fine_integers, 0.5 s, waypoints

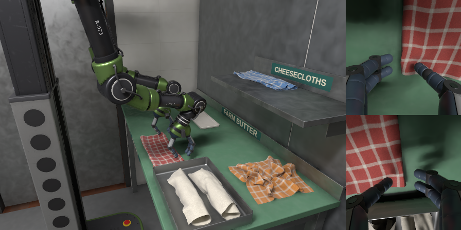R 408 -113 839, 7 0 -100, 100 1 7, 36, tips 0 -27 146, 12 26 147, -12 26 147. L 394 124 838, 7 0 -100, -100 0 -7, 36, tips 0 27 145, 12 -26 147, -12 -26 146. Base. Camera 102 -948 1393, 28 88 -39, 95 -31 -1
40766,-11284,83879,21788,21917,808,3614,0,-2708,14564,1152,2619,14677,-1152,2613,14665,39357,12358,83835,-21893,21832,-821,3587,0,2707,14548,1151,-2596,14673,-1152,-2584,14637,0,0,0

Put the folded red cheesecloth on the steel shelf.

37946,-9668,90672,21389,20939,4397,4808,0,-3422,14566,1151,3393,14682,-1151,3291,14669,37396,10503,90678,-21473,20856,-4412,4843,0,3369,14549,1152,-3396,14679,-1152,-3384,14643,4,-4,0
